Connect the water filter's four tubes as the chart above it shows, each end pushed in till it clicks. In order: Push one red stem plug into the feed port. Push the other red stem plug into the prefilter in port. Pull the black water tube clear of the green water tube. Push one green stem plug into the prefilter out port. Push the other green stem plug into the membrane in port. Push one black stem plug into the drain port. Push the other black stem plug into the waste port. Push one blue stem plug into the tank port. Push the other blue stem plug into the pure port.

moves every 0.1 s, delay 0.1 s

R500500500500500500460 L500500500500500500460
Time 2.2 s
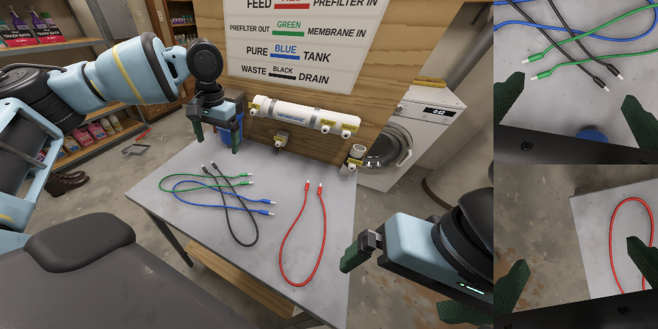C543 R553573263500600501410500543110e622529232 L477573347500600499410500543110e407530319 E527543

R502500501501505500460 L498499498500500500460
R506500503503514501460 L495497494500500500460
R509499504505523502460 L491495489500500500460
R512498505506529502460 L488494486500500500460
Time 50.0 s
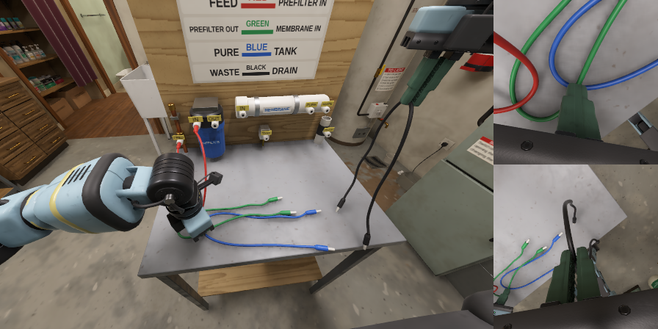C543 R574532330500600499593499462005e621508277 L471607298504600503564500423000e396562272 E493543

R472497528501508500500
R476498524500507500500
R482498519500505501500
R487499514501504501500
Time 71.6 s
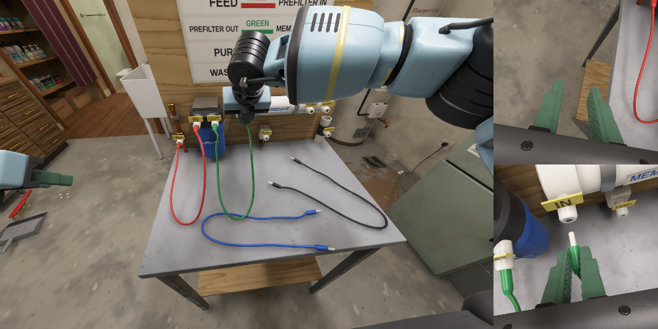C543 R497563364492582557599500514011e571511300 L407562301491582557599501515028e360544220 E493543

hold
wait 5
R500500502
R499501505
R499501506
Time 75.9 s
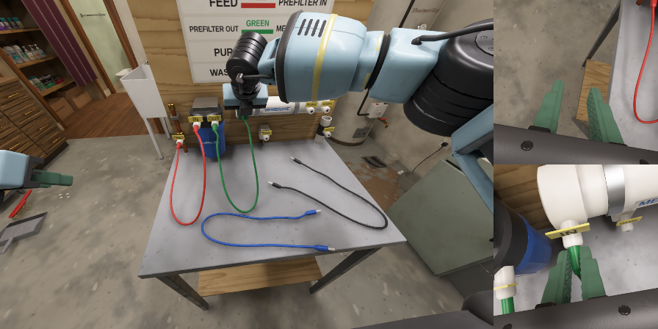C543 R495564373492582557599500514011e566515302 L407562301491582557599501515028e360544220 E493543

hold
hold
hold
R501497498
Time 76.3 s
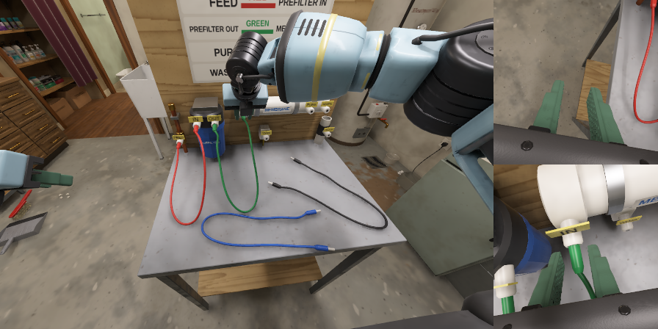C543 R495564372492582557599500514028e566515302 L407562301491582557599501515028e360544220 E493543

R502490493
R506485489500498500500
R516486489500495500500
R527493493500491500500
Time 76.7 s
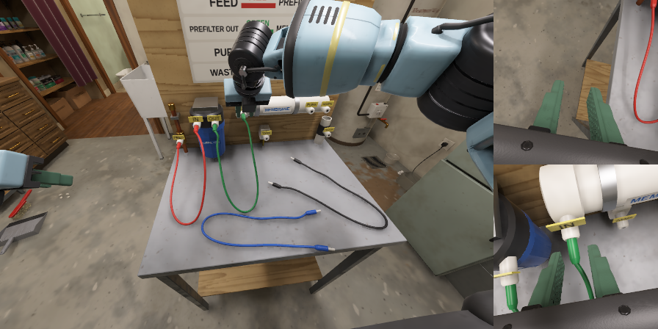C543 R498559369491582557599500516028e569512301 L407562301491582557599500515028e360544220 E493543

R537503499500486500500
R544510503500483500500
R546512504500483501500
R546513503500483501500e548517487
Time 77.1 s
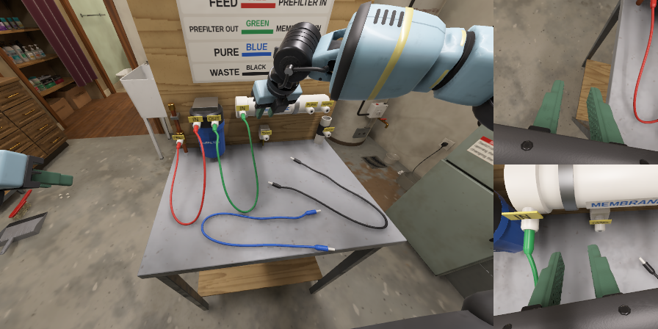C543 R514561369479582554593500537028e588514299 L407562301491582557599500515028e360544220 E493543

R545512502501483500500e543516485
R544513502501483500500e538519485
R544517503500483501500e534521485
R541524503500485501500
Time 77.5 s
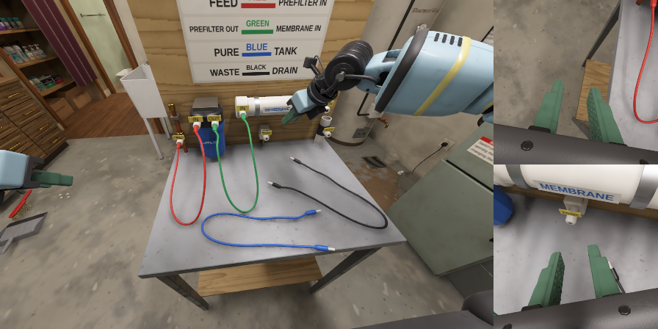C543 R534566371465581547581500559028e608522293 L407562301491582557599500515028e360544220 E493543

R533532502501487500500
R523539501500490500500
R513545502500495500500
R506546501
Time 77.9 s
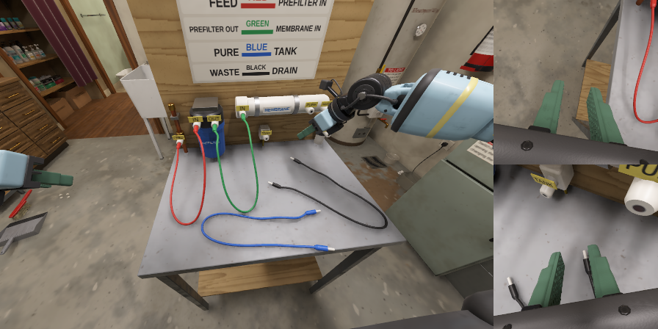C543 R547581372457581541569500572028e617533289 L407562301491582557599500515028e360544220 E493543

R502542500
R501534500e498511503
R500526500e497506503
R500516500
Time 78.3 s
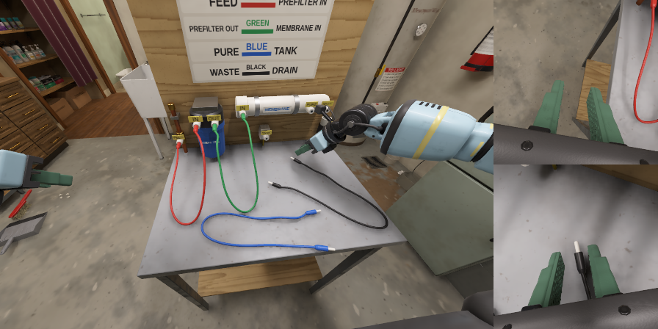C543 R548598371457581540569500573028e618540289 L407562301491582557599501515028e360544220 E493543

R500507500
R500504500
hold
hold
hold
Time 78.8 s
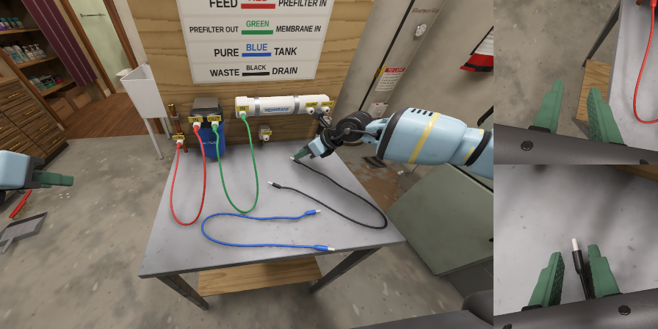C543 R548602372457581541569500573028e617542290 L407562301491582557599501515028e360544220 E493543

R500506499500499499491
R500512499
R500515499
R500514499
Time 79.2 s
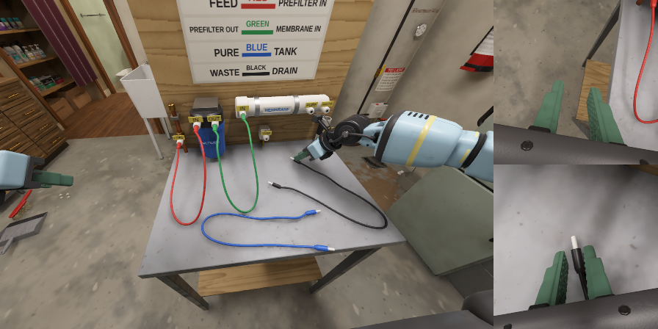C543 R548605371457581540568500573019e617543290 L407562301491582557599501515028e360544220 E493543

R500512499
R500508500
hold
R500502500
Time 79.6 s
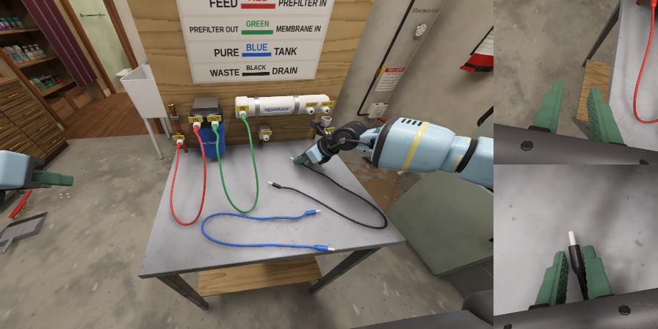C543 R548610371457581540568500573019e617545290 L407562301491582557599501515028e360544220 E493543

R500501500499500500481
hold
hold
hold
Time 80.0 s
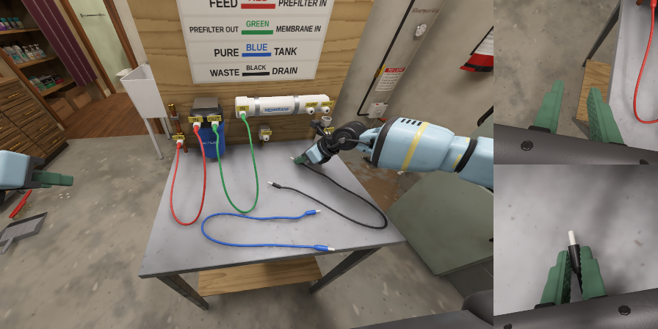C543 R548610371457581540568500573012e616545290 L407562301491582557599501515028e360544220 E493543

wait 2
R500491500
R501481500
R508474501500504500500
R516475502500509500500
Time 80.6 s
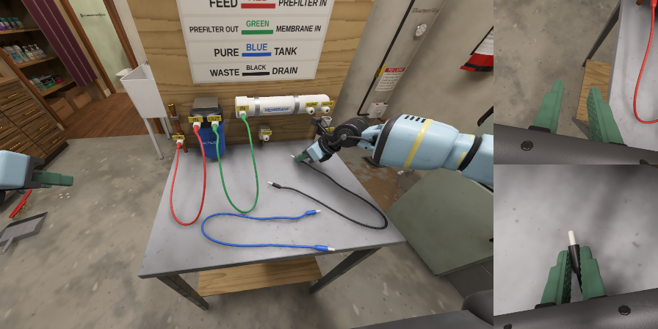C543 R548606371457581540568500573012e617543290 L407562301491582557599501515028e360544220 E493543

R525482504500513500500
R529490505500516500500
R531494506500517500500
R532495506499517499500e507493493
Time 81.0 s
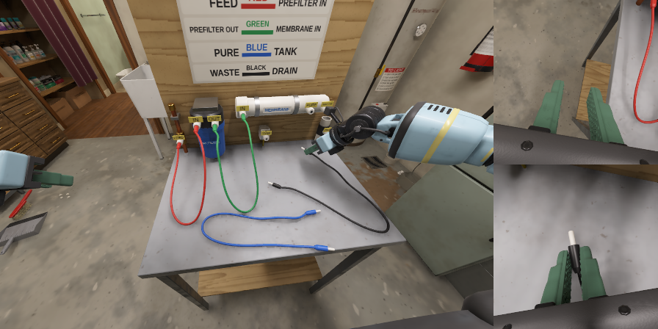C543 R557598373465581547580500559012e622540286 L407562301491582557599500515028e360544220 E493543

R532495505499517499500e507491492
R531494505500517500500
R531495505500517500500
R531496505500516499500
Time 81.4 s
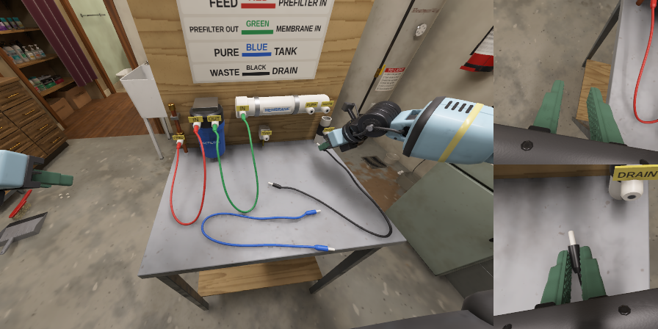C543 R571595376478582554593500537012e625537283 L407562301491582557599500515028e360544220 E493543

R525496506500514500500
R520496508499512500500
R511498511500507500500
R503499512
